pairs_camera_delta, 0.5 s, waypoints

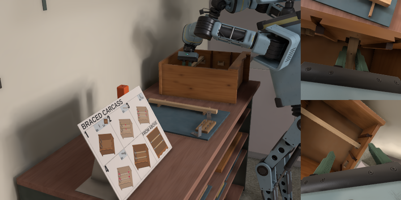R 347 -407 2259, -31 85 43, -35 -52 78, 90. L 204 -157 2086, -15 99 -4, -92 -13 38, 22. Base. Camera 750, -2 -93 -36

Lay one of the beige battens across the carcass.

R: position x=+0 y=+0 z=-1 | L: position x=+0 y=+12 z=+4 rotation rx=-0.2 ry=+0.0 rz=+0.0 grip=-21 | base forward=+0 left=+0 turn_left=+0.0
